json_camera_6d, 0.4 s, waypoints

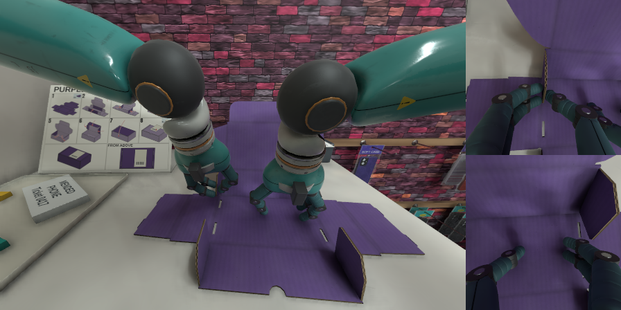R 103 113 320, 9 73 68, 99 -2 -11, 59, tips 0 -38 145, 12 39 147, -12 38 146. L -36 72 340, 13 63 77, 99 -3 -14, 2, tips 0 10 145, 12 -9 146, -12 -10 147. Base. Camera 250, 0 -92 -39
{"right": {"position": [0.103, 0.113, 0.320], "rotation": [0.069, -0.686, 0.724, 0.994, -0.015, -0.110], "gripper": 0.059, "thumb": [0.000, -0.038, 0.145], "index": [0.012, 0.039, 0.147], "middle": [-0.012, 0.038, 0.146]}, "left": {"position": [-0.036, 0.072, 0.340], "rotation": [0.065, -0.778, 0.625, 0.990, -0.029, -0.139], "gripper": 0.002, "thumb": [0.000, 0.010, 0.145], "index": [0.012, -0.009, 0.146], "middle": [-0.012, -0.010, 0.147]}, "base": [0.000, 0.000, 0.000]}

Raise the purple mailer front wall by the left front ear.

{"right": {"position": [0.104, 0.129, 0.326], "rotation": [0.068, -0.677, 0.733, 0.993, -0.024, -0.115], "gripper": 0.068, "thumb": [0.000, -0.048, 0.146], "index": [0.012, 0.039, 0.147], "middle": [-0.012, 0.035, 0.148]}, "left": {"position": [-0.038, 0.031, 0.299], "rotation": [0.071, -0.670, 0.739, 0.991, -0.038, -0.130], "gripper": 0.028, "thumb": [0.000, 0.023, 0.145], "index": [0.012, -0.023, 0.146], "middle": [-0.012, -0.023, 0.146]}, "base": [0.000, 0.000, 0.000]}
